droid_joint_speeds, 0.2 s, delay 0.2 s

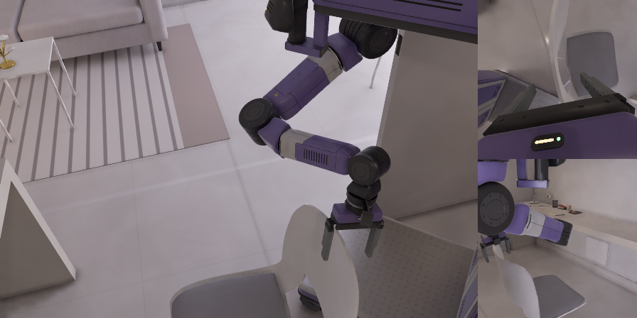R joints -55 65 -90 119 -127 99 38, 151 462 858, -1 27 -96, 76 63 16, 107. Torso joints 393. Camera 1 1107 1823, 41 -59 -70, -85 -52 -7

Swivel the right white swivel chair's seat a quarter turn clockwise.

[0.14, 0.37, 0.12, 0.46, 0.12, -0.16, 0.33, 0.00, -0.003]
